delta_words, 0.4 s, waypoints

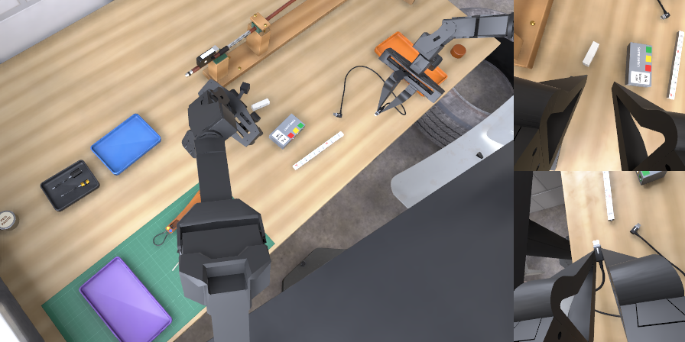R 353 765 461, -40 82 -40, -71 1 71, 8. L 47 776 432, 41 82 40, 66 4 -75, 32. Camera 841, 8 93 36, 100 -9 0

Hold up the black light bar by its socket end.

R close 8 L left 37 down 18 away 25 tipnear 1 ccw 1 tipright 1
